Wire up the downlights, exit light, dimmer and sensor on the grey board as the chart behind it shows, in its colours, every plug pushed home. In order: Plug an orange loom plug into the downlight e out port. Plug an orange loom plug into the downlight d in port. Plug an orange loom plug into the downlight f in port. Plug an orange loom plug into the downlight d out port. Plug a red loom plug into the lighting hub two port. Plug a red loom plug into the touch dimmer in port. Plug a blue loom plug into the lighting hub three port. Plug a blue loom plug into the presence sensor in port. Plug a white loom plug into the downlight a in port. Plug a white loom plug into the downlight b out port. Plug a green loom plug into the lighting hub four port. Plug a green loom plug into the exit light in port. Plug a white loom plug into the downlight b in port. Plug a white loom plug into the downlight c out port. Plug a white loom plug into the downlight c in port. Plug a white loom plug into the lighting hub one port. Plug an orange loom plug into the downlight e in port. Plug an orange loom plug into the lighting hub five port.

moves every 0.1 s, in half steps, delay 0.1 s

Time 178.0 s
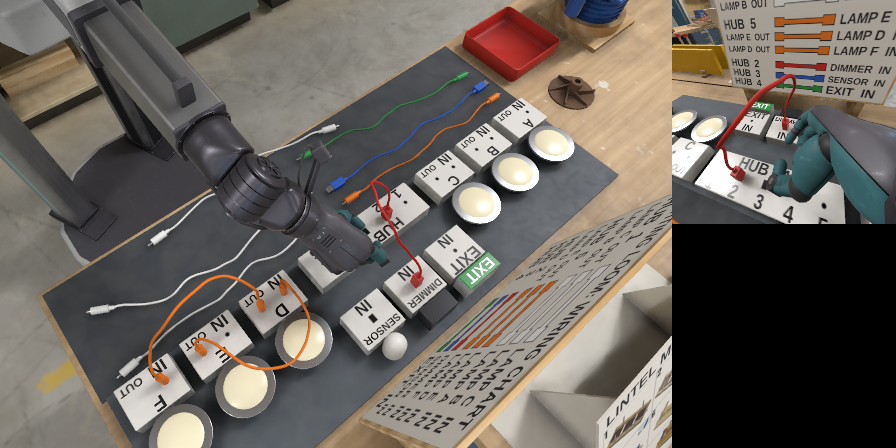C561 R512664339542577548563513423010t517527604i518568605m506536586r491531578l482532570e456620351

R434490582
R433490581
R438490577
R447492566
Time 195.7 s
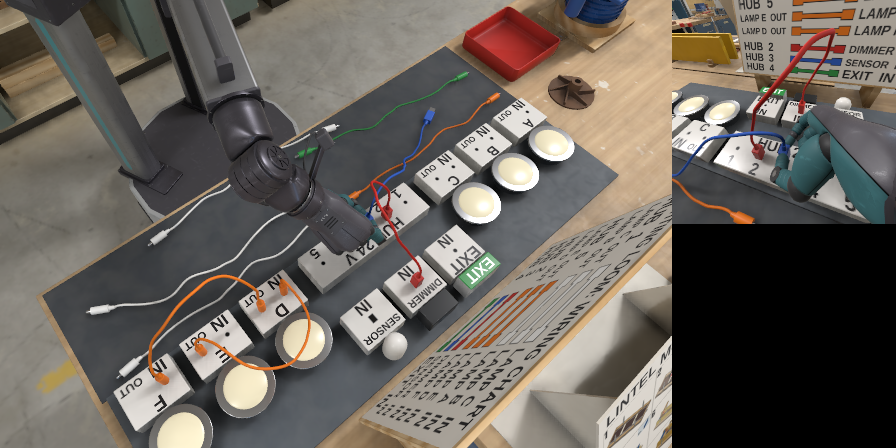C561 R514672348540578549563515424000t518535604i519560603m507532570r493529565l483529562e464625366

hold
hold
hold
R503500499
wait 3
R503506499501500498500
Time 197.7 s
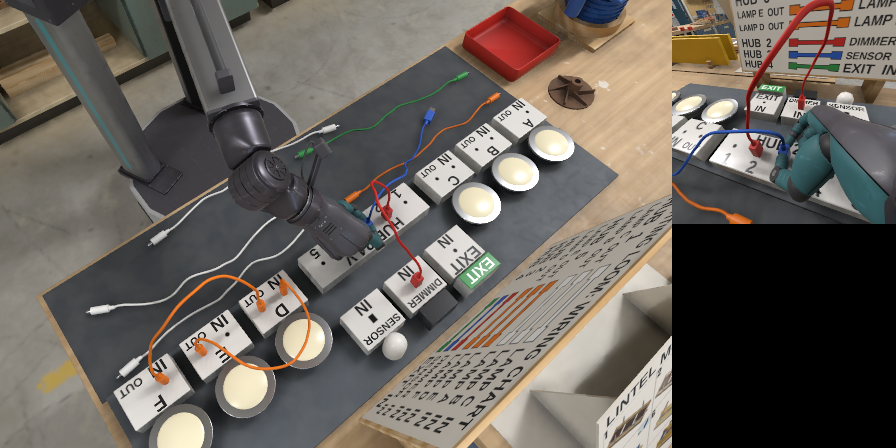C561 R514675348543576549563514424000t518535604i519560603m507532570r493529565l483529562e464630365

hold
hold
R503506499t500507496i501494497m500504515r499502511l500503508
R503510499t501515492i502488493m500503511r499501508l500502505
R502514501t502521487i504482488m500501504r499501501l501501500
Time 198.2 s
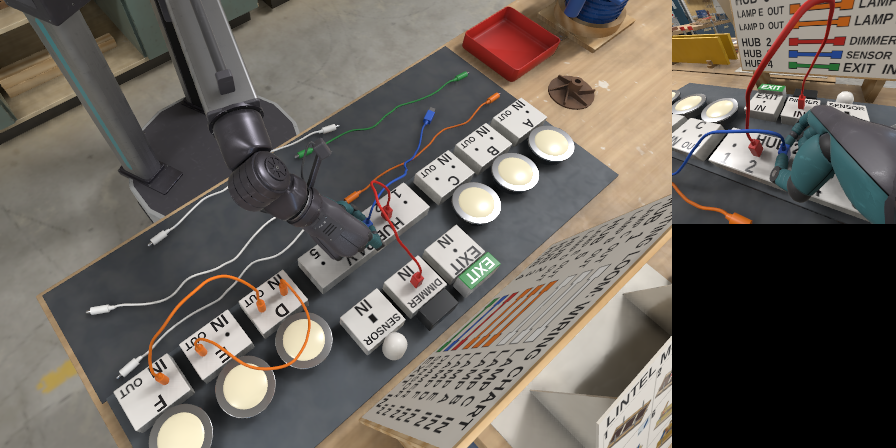C561 R514676348543576549563514424000t518535604i519560603m507532574r493529567l482530563e464630365

R502514501m500499496r500499496
R502514501r500499496l502500496
R502516501m500499496r500499496l501500496
R503516499m500499496r499499496l501500496
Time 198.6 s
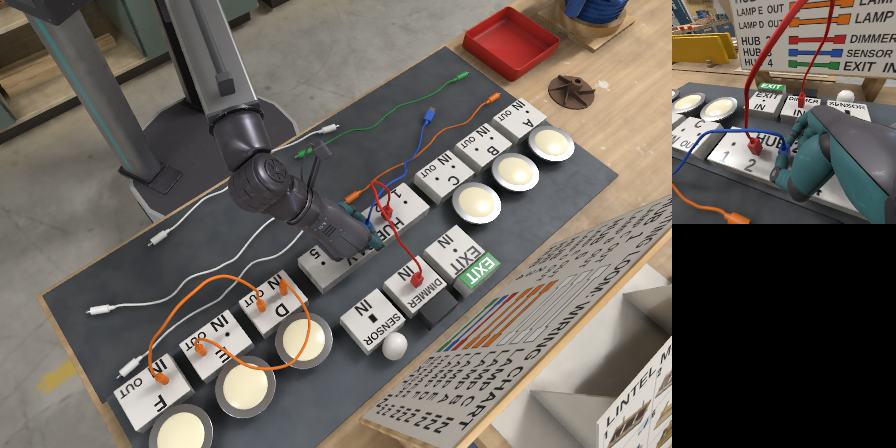C561 R514677348543576549563513424000t518535604i519559603m507533577r492529569l482531563e464631365

R503514499
R502516501m500499496r500500497l501500497
R502518501
R503516499
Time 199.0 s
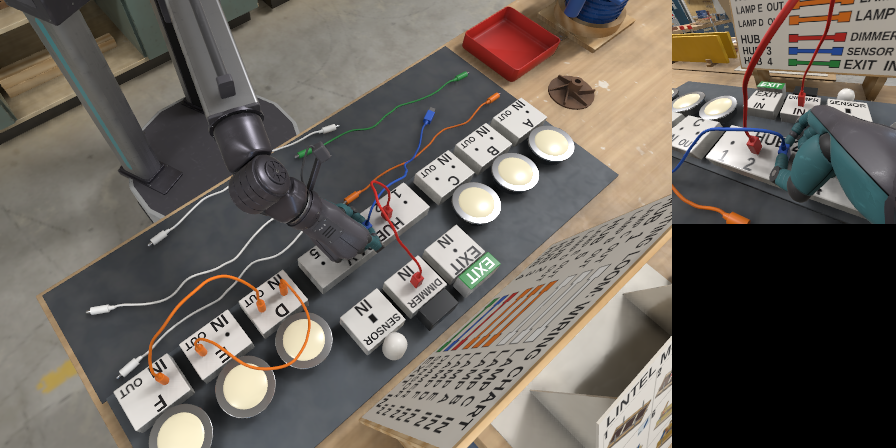C561 R514678348543576549563513424000t518535604i519559603m507532573r492528565l482530559e464632365

hold
R502514501
Rm500501499r499500499
hold
hold
R502512501
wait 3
R503502499t501511494i502491495
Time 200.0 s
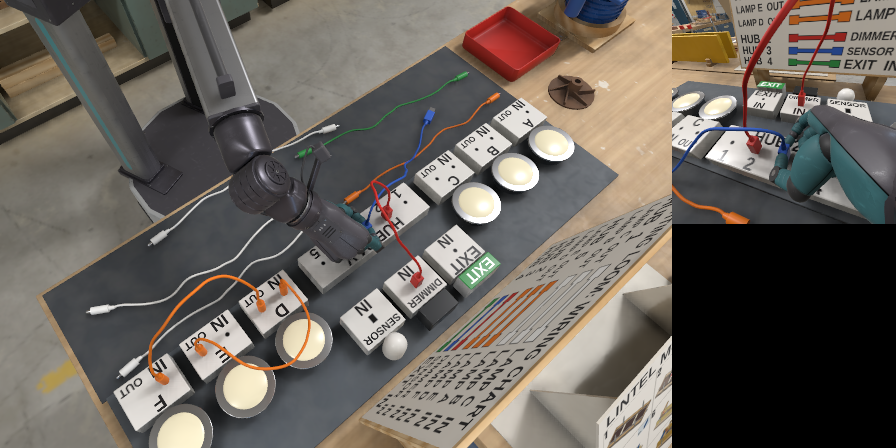C561 R514678348543576549563513424000t519535604i519559603m507533570r492528564l482530558e464632365

Rt500499500i500499500l501500500
R502504501i499501500l501500500
Ri499501500l500500501
Rt500499500l500500501
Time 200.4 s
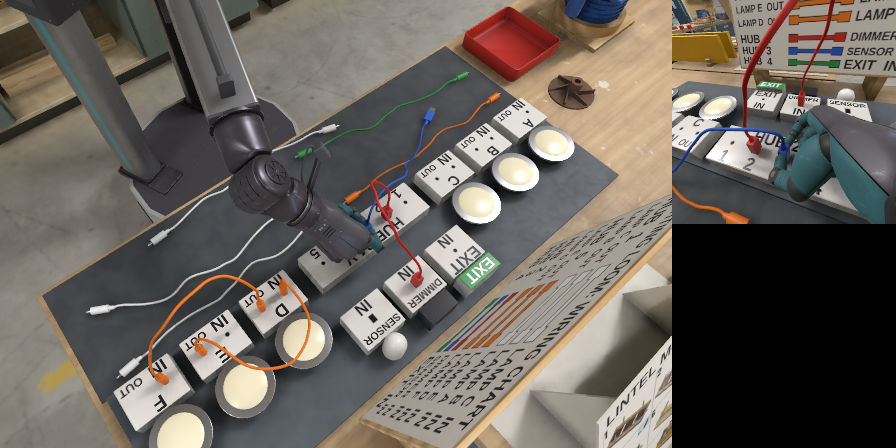C561 R514678348543576549563514424000t519533604i519561603m507533570r492528564l482530557e464632365

Ri500501500l501500500
Rt499495500i499504500m500500501r500500501l501500500
Rt498492500i498507501m500501508r500500505l500501504
Rt499494500i499506502m500502509r500501509l500501506
Rt500498500m500502510r500501507l501500507
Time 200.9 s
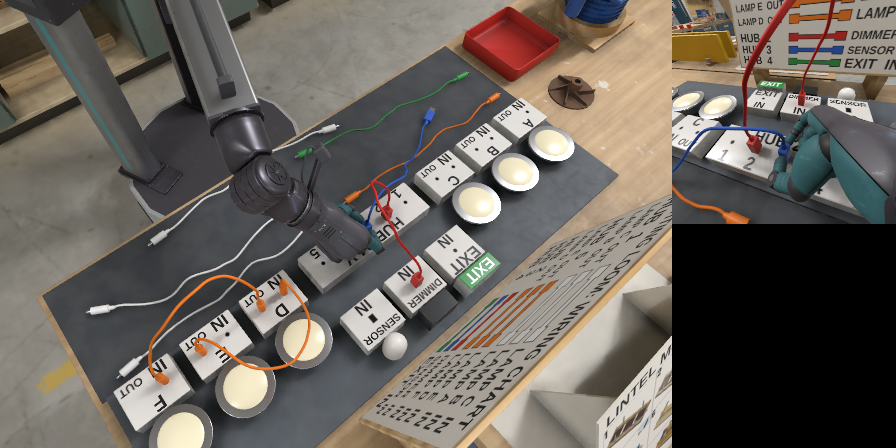C561 R514678348543576549563514424006t518528604i518565604m507533572r492528565l482530559e464632365

R499494497t500502499i500500501m499503510r499503509l501502510
R491476487t500505499i500496499m499501506r499502505l501501506
R478458486t500502500i500498500m500501504r499502504l500501505
R460444500t500503499i500497498m500500501r500501500l500500501
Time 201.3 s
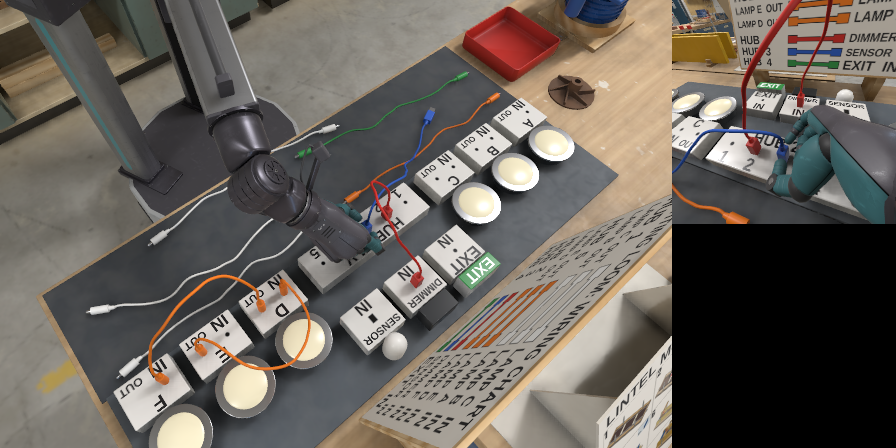C561 R514677348543576549563514424010t518527604i518568605m506535584r492530576l482531568e463630364

R444442521t500499500i500501500m500501502r500500501l500501502
R436456552m500501501l500501501
R436470575t500499501
R441478586500498500500r500500499
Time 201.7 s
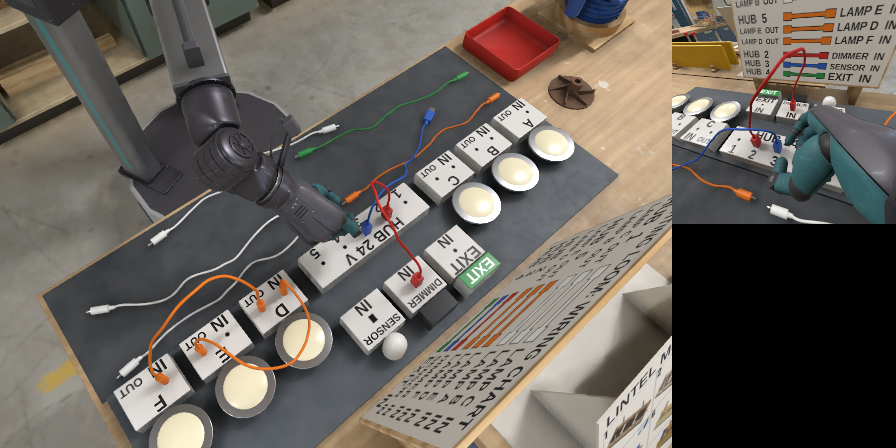C561 R502665352543576549563513423008t517529603i518567605m506536587r491532579l482532570e453620370

R463484588499496502500
R507492590497492501500
R548500585496488500500
R572506577493486500500
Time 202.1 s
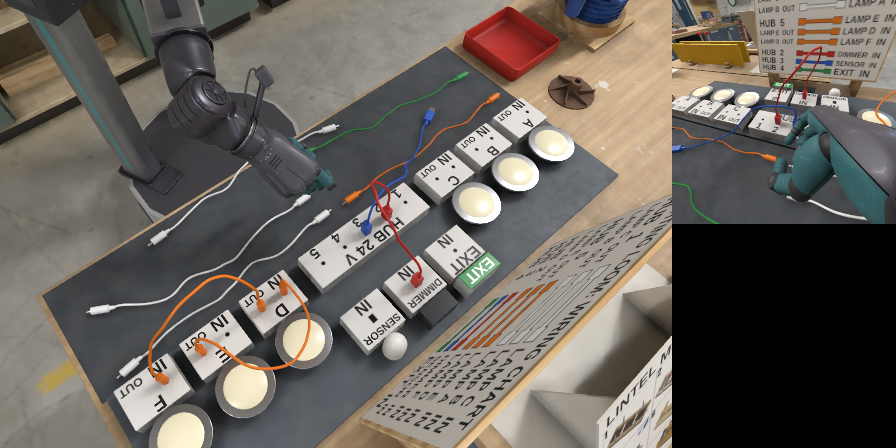C561 R495661371542577548565512425008t517529604i518567605m507536587r491532578l482532570e446617389

R584508573493486500500
R586508569491486499500
R586508569491484499500
R586506569491486499500
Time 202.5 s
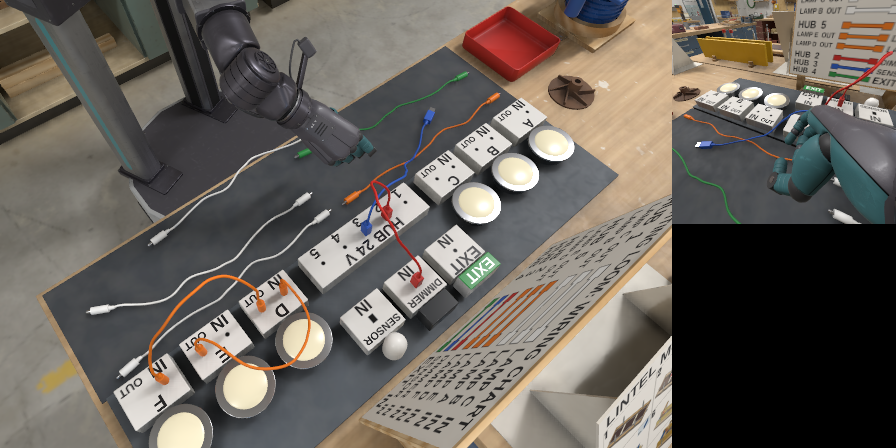C561 R511663387536580547572508431008t517529604i518567605m507536587r491532578l482532570e460617402

R586508569491486499500
R586510569491486499500
R585518568492486497500
R576538563494490498500
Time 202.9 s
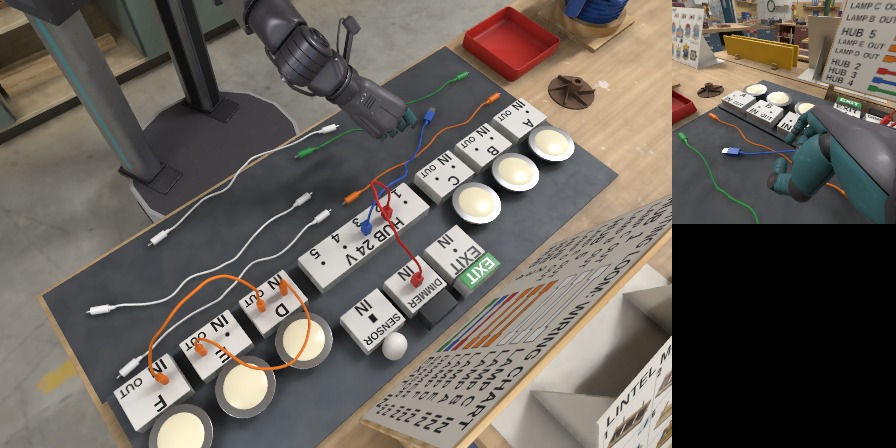C561 R530664402531584545579503439008t517529604i518567605m507536587r491532578l482532570e475618412

R565556554496492500500
R551562539
R537558528
R524546518
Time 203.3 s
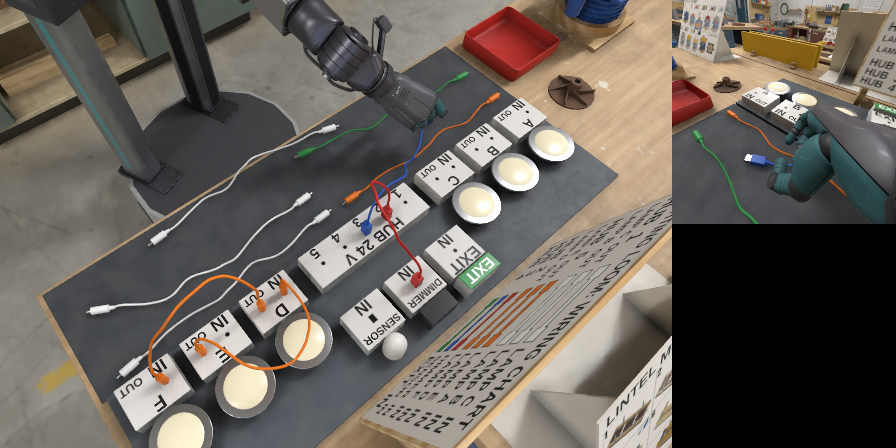C561 R544675414528585544583501444008t517529604i518567605m507536587r491532578l482532570e487627420

R517532511498500499500
R507516504
hold
R501500498
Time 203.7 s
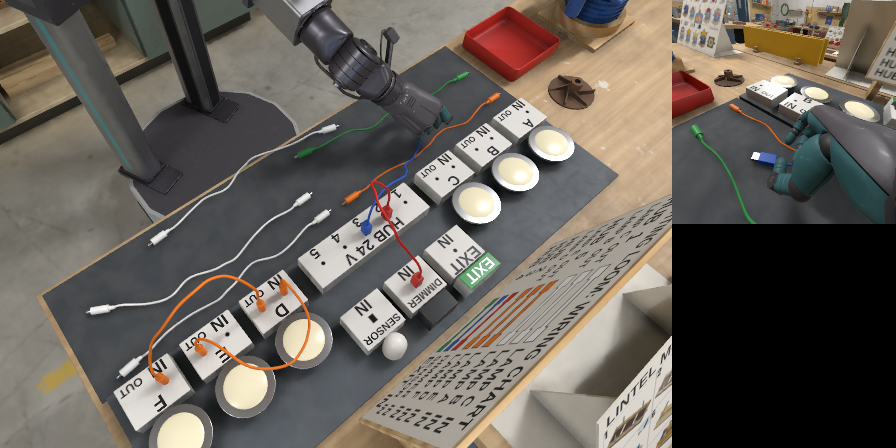C561 R547682416529585544583500444008t517529604i518567605m507536587r491532578l482532570e490633423

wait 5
R499500497
hold
hold
R506510506500494500500
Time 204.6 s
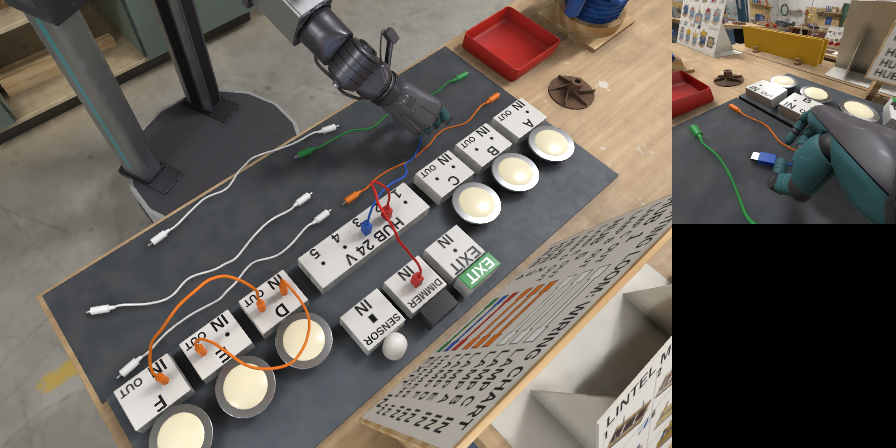C561 R547682416529585544583500444008t517529604i518567605m507536587r491532578l482532570e490633423

R510522514503488499500
R513530517503486499500
R513532517500486500500
R509528513
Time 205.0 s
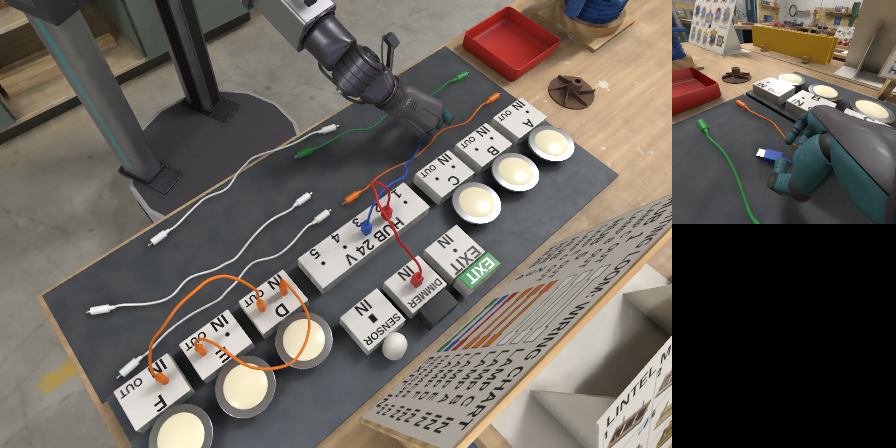C561 R549686419526585547587500450008t517529604i518567605m507536587r491532578l482532570e493636422

R504522505
R500516500
R500510500
hold
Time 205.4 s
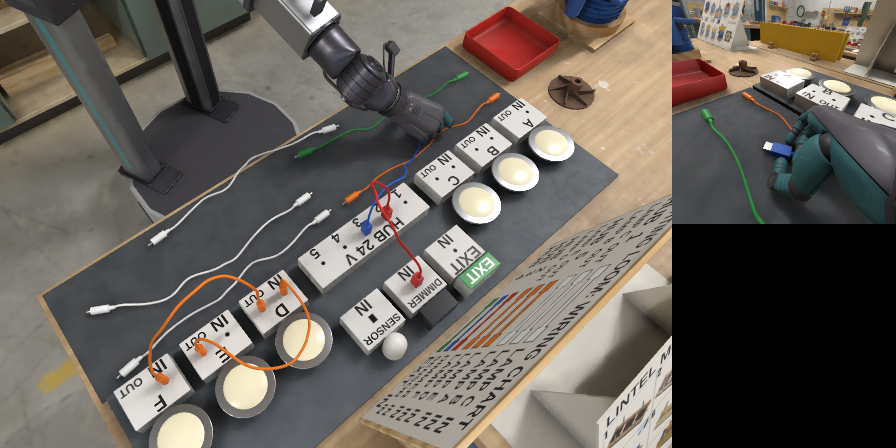C561 R550691421524585547589500453008t517529604i518567605m507536587r491532578l482532570e494641422

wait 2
Ri500500501
Rt500502500i500499501
Rt500505500i500496500
Ri500495500
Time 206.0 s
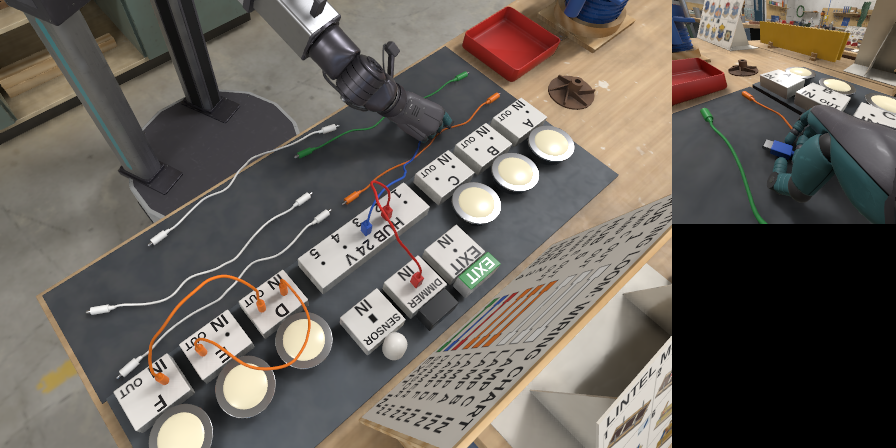C561 R550691421525585547588500453008t517529604i518567605m507536587r491532578l482532570e494641422

Ri500495499
Ri501495499
Rt500498500i500499500
Rt501505497i502492496m500499498r500499497l501500499
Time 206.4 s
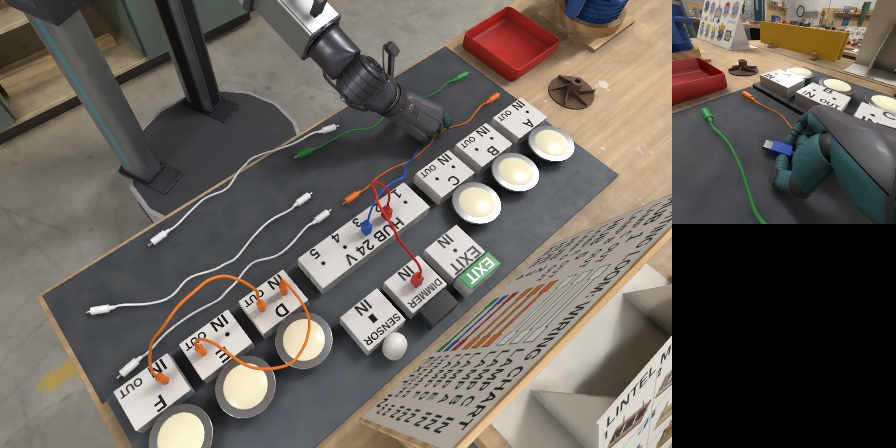C561 R550691421525585547588500453001t518533604i518562605m507536587r491532578l482532570e494641422

Rt501513493i503486491m500498496r500499496l501499496
Rt501515492i503485490m500498496r500499496l502499496
Rt501510495i502490495m500498496r500499496l502499496
Rt500508496i501493497m500498496r500499496l502500496
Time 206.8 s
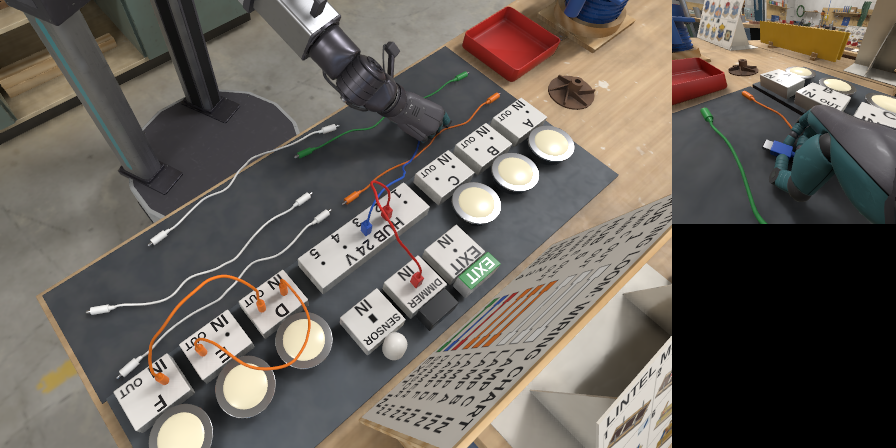C561 R550691421524585547588500453000t518534604i519559603m507535583r491531575l482532567e494641422

Rt501508496i501492496m500499496r500499496l501499496
Rm500499496r500499496l501499496
R501502498t501508495m500499496r500499496l500499496
Rm500499496r500499496
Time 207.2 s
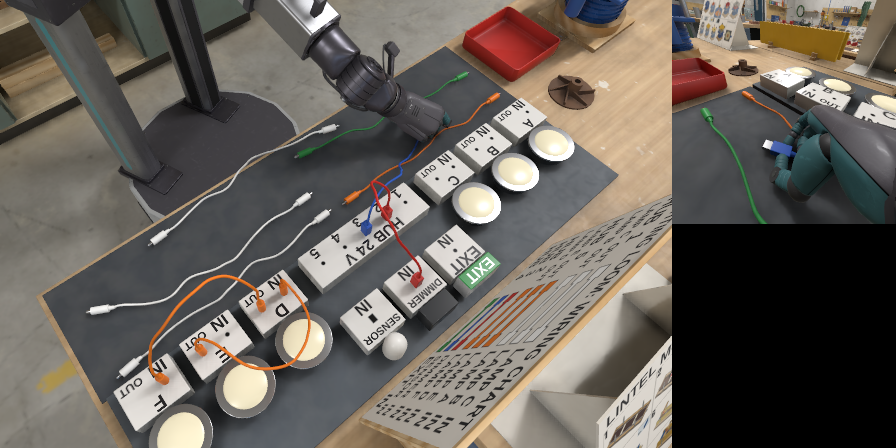C561 R550691421524585547588500453000t518534604i519560604m507533578r492530571l483530562e494641422

Rm500499496r500499496l500500498
Rm500499496r500500496l501501498
hold
Rm500500497r500500497
hold
Rm500501498r500500497
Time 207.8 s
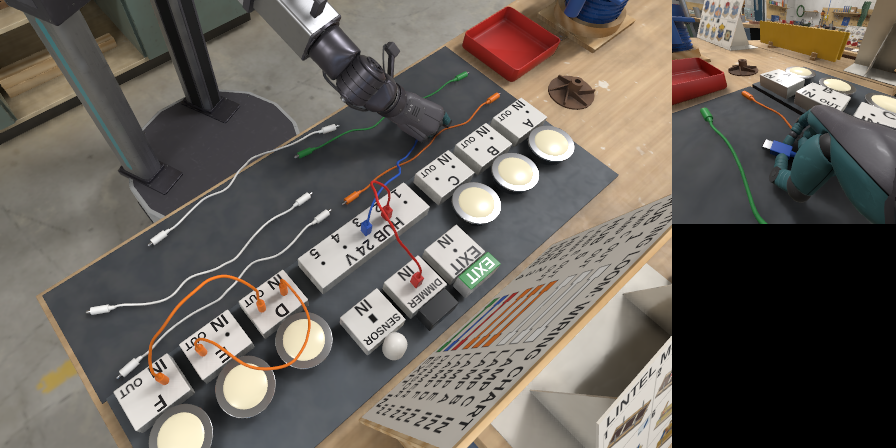C561 R550691421524585547588500453000t518534604i519560604m507531572r492529566l484531557e494641422

hold
hold
Rl501499505
hold
hold
Rl501500505
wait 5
R501498498
R501492498
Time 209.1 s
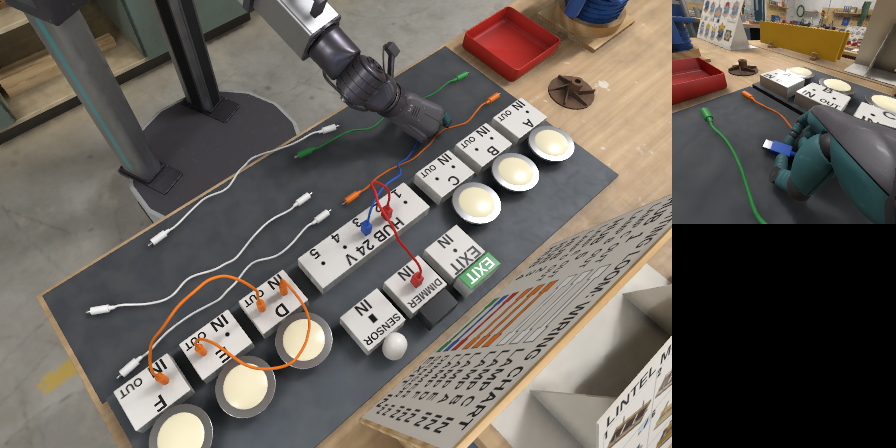C561 R550691421524585547588500453000t518534604i519560604m507532570r493529566l483530561e494641422

R500486500
R500482500
R501474498499500502500
R499466497498500503500
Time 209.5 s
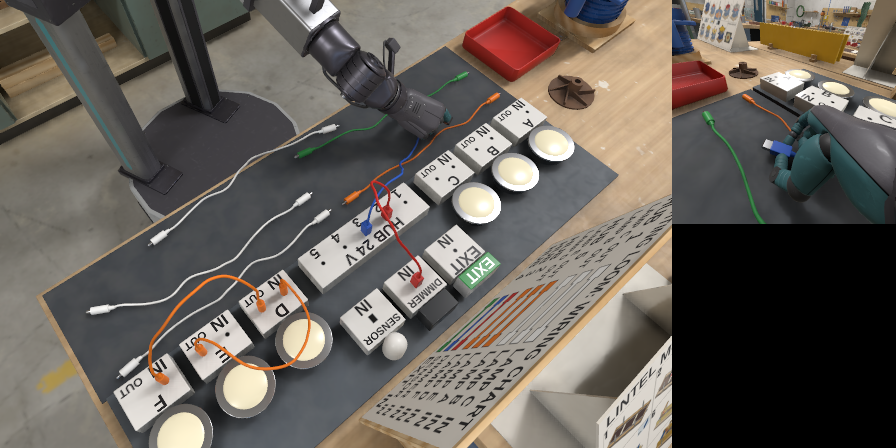C561 R550688421524585547588500453000t518534604i519560604m507532570r493529566l483530561e494639423

R491450492493502507500
R477440481487504513500
R455448462482504517500
R436466445479506518500
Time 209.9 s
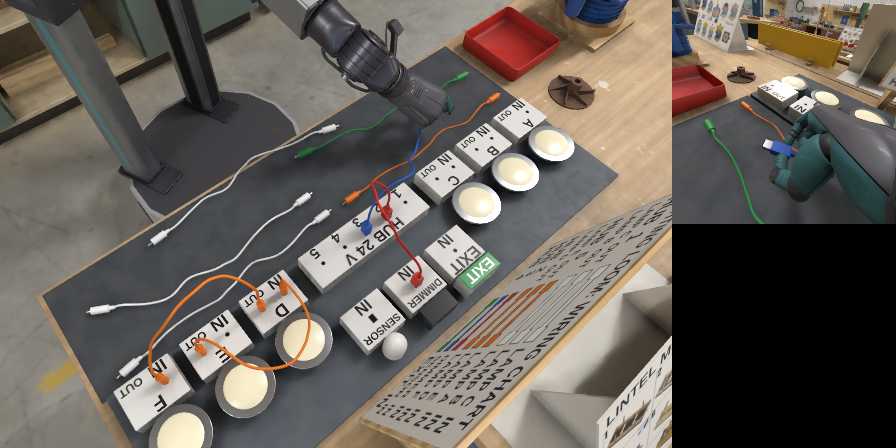C561 R547678419520589542588503452000t518534604i519560604m507532570r493529566l483530561e493628424

R427480437478506519500
R421488433478506519500
R421490433478506519500
R420490432477506521500
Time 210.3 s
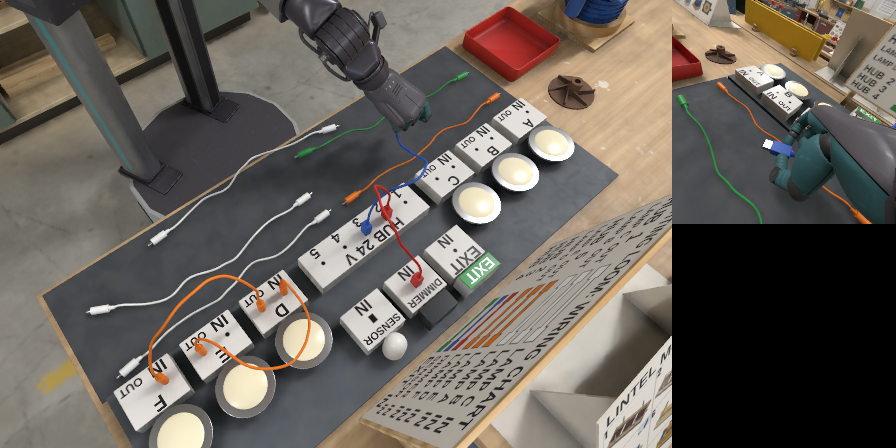C561 R534673407511595529585506448000t518534604i519560604m507532570r493529566l483530561e484619421

R423490434477506521500
R423490434479506522500
R421492433479506522500
R423492432477506521500
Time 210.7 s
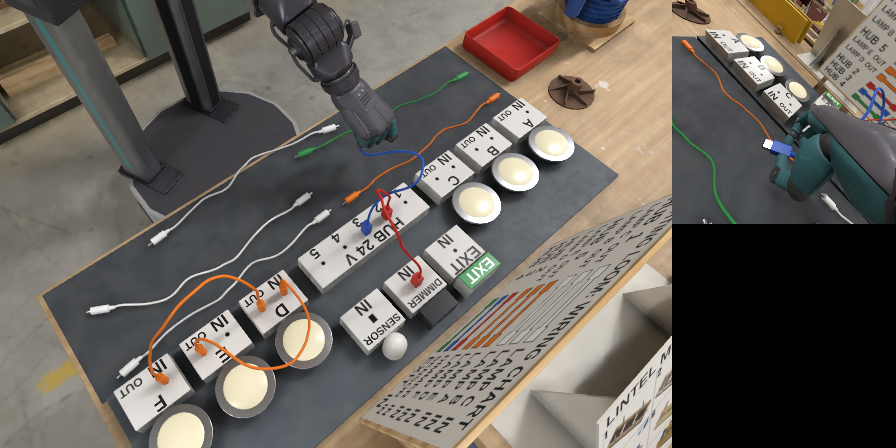C561 R516671393498599513581509443000t518534604i519560604m507532570r493529566l483530561e475614417

R424492433477506521500
R423492434477506521500
R423492434477506521500
R424492433477506521500
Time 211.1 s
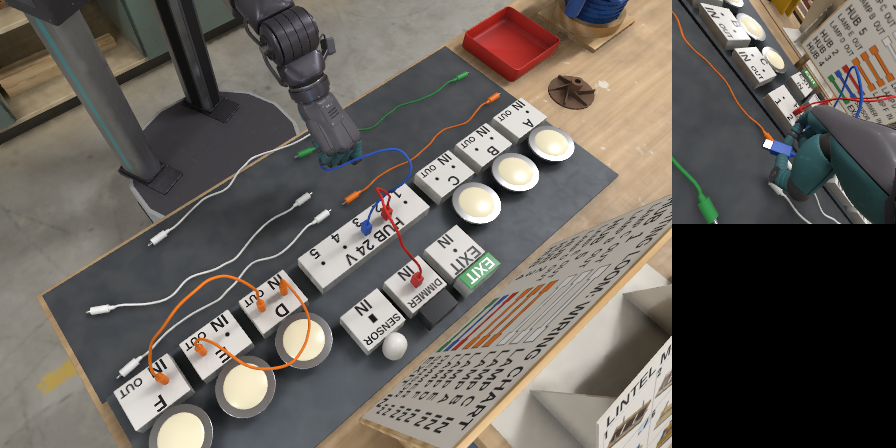C561 R496669377482598496577511437000t518534604i519560604m507532570r493529566l483530561e468612413

R433492427476506523500
R452492419476506523500
R491492414475508524500
R529494410475508524500
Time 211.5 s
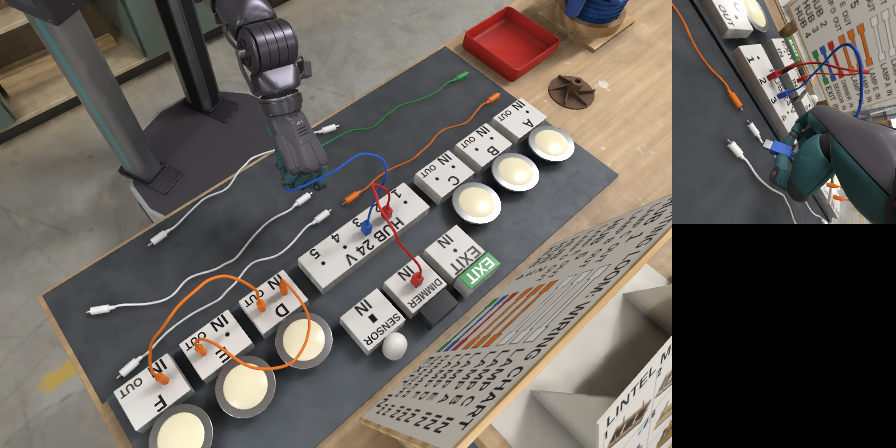C561 R481666361467593481572512431000t518534604i519560604m507532570r493529566l483530561e463611407

R555494410474506522500
R563494412474506522500
R568496413476506523500
R566496414477506521500
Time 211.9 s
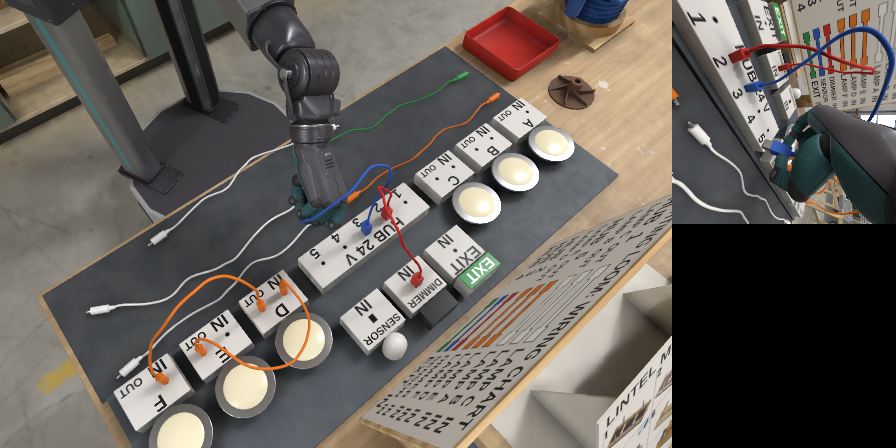C561 R489664341451581468566510425000t518534604i519560604m507532570r493529566l483530561e479614395

R567496413475504520500
R566498414475504520500
R566502414478504519500
R560510420479504518500
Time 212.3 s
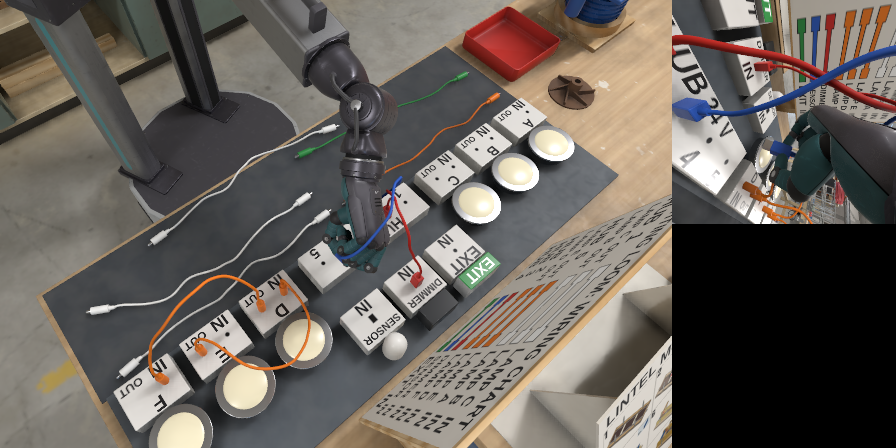C561 R502662322438567459561507421000t518534604i519560604m507532570r493529566l483530561e499620382

R550524437481504514500
R535536456486502510500
R521536475493500507500
R510528488
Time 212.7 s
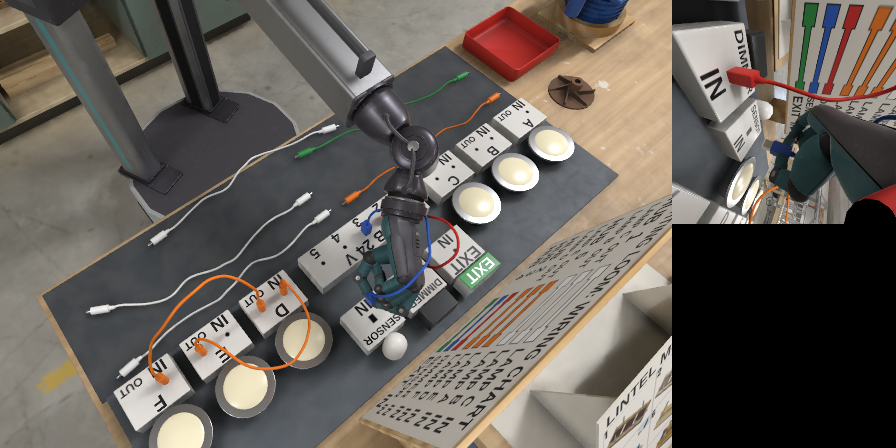C561 R512666308430554454557504418000t518534604i519560604m507532570r493529566l483530561e513629371

R505516496
R501506498
R500502500
hold
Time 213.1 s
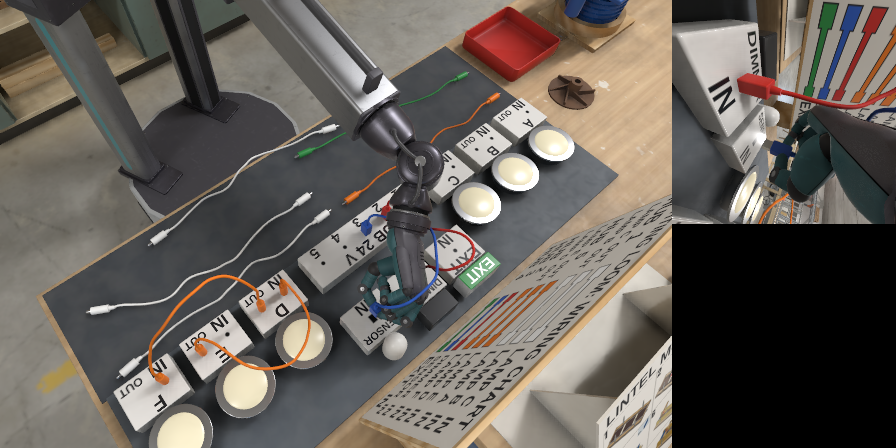C561 R513670306429553453558504418000t518534604i519560604m507532570r493529566l483530561e515633370

hold
hold
R502506501495502504500
R502510501493502507500
R502510501493502507500
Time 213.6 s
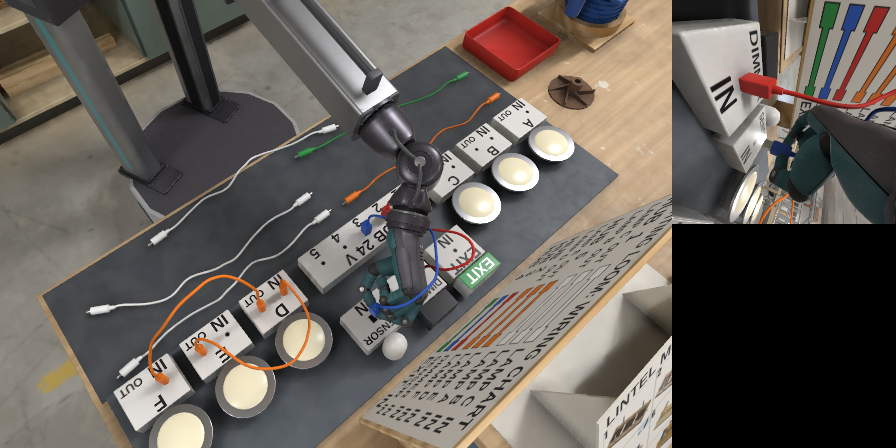C561 R513670306429552452557503418000t518534604i519560604m507532570r493529566l483530561e515634370

R502508501494502506500
R500508500
R500508500
R500508500
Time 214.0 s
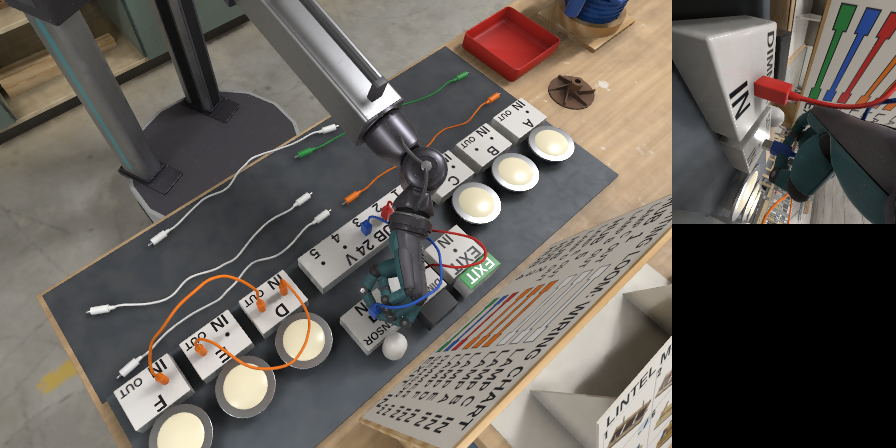C561 R513672306426547451556502417000t518534604i519560604m507532570r493529566l483530561e517638371

R500508500
R501506498
R501506498
R500506500
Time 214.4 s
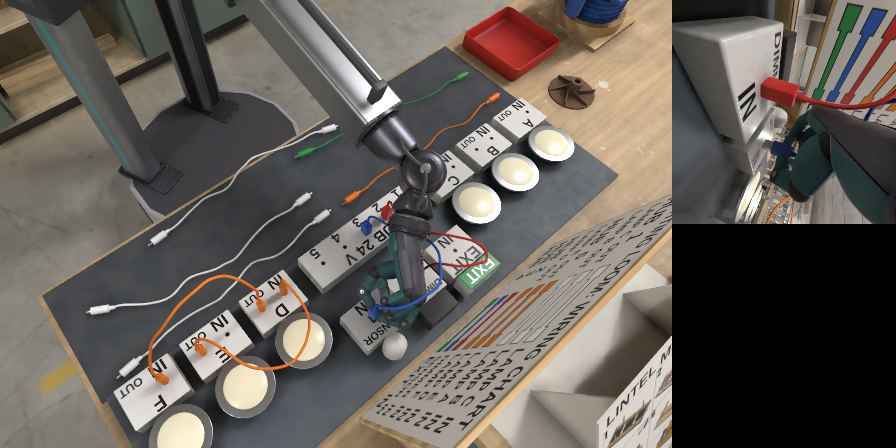C561 R513673306426547451556502417000t518534604i519560604m507532570r493529566l483530561e517639371

R500506500
hold
hold
R498500499
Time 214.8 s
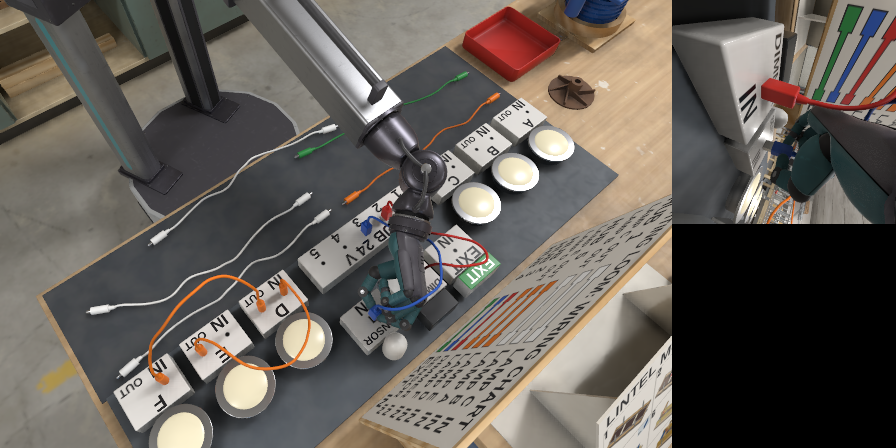C561 R513673307426547451556502417000t517535604i519560604m507532570r493529566l483530561e517639371

R498496499
R500492500
R500490500
R500492500
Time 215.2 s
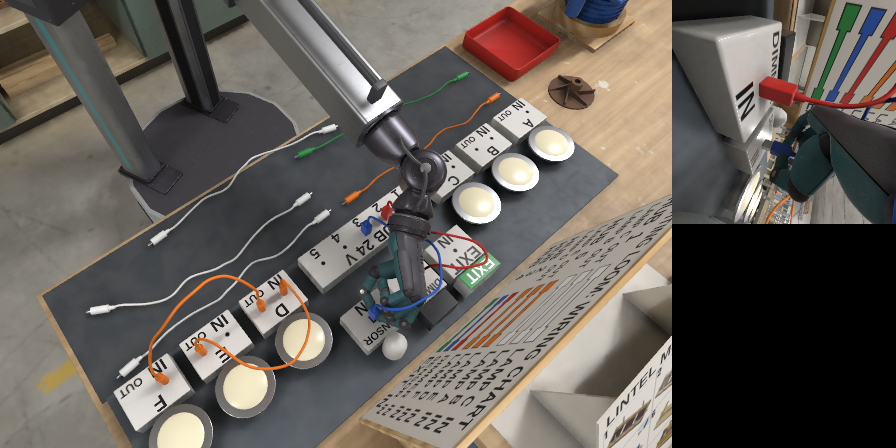C561 R513672306426547451556502417000t518534604i519560604m507532570r493529566l483530561e517638371

hold
hold
hold
R502502501494504501500
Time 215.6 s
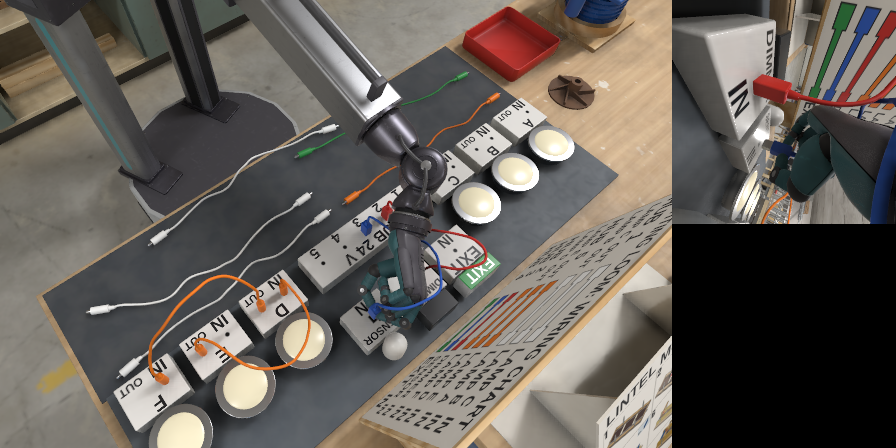C561 R513671306426547451556502417000t518534604i519560604m507532570r493529566l483530561e517638371

R503502502491506504500
R503502502493504503500
R500504500
R500506500
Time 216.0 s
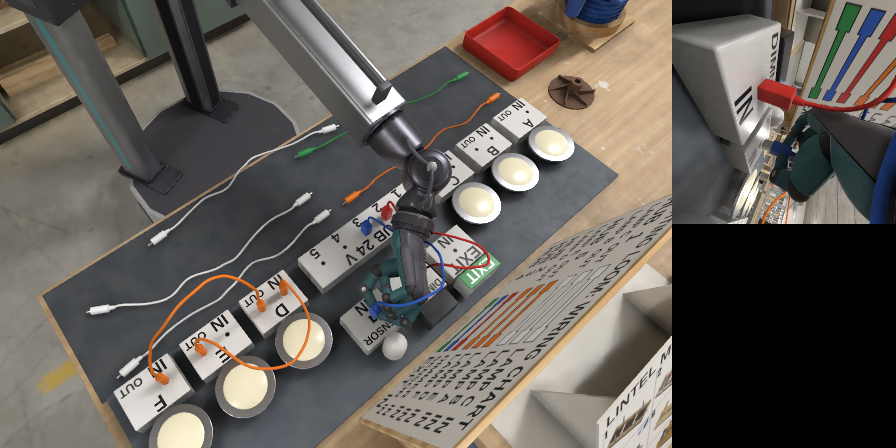C561 R513672307424544452554500416000t518534604i519560604m507532570r493529566l483530561e519640372

R500506500
R500506500
R501506498
R501506498
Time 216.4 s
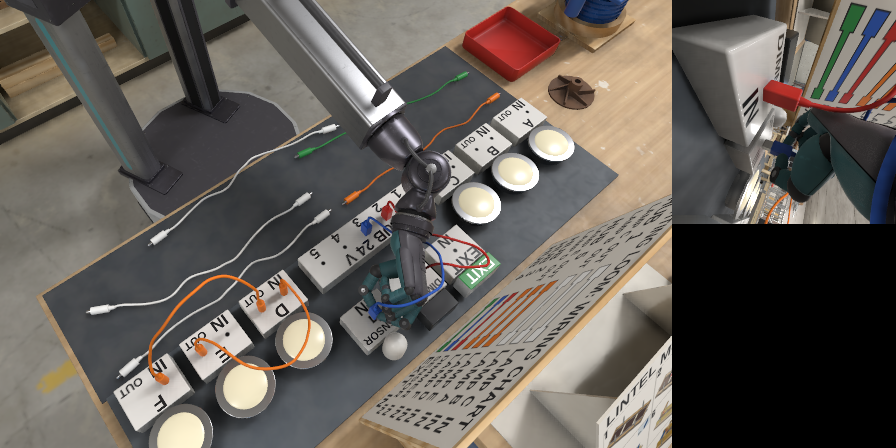C561 R513673307424543452554499416000t518534604i519560604m507532570r493529566l483530561e519641372

hold
hold
R500500500
R500494500
R498490499
